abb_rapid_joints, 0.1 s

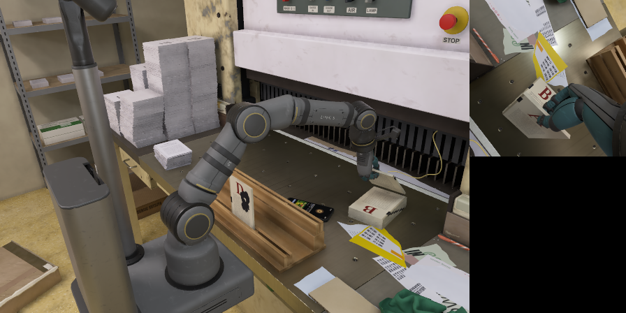R joints 1 36 -15 68 17 62 151, 628 -91 1029, 80 14 -59, -58 -11 -81, 2, tips 12 31 105, 17 45 106, 3 46 105. Torso joints 548. Base. Camera -236 -703 1565, 48 77 -42, 83 -55 -6
MoveAbsJ [1.3,35.6,-15.4,68.5,17.0,61.9,151.0], vmax, fine, tool0;
g_MoveTo 2.1;
Set_thumb [12.5,31.0,104.6];
Set_index [17.1,45.4,105.7];
Set_middle [3.3,45.9,105.3];
Set_torso [547.6];
Set_base [0.0,0.0,0.0];

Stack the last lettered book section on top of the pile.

MoveAbsJ [0.5,35.6,-15.7,71.2,16.8,59.1,151.8], vmax, fine, tool0;
g_MoveTo 0.0;
Set_thumb [12.9,40.1,101.6];
Set_index [16.8,39.8,103.8];
Set_middle [3.5,43.6,104.4];
Set_base [0.1,0.0,0.0];
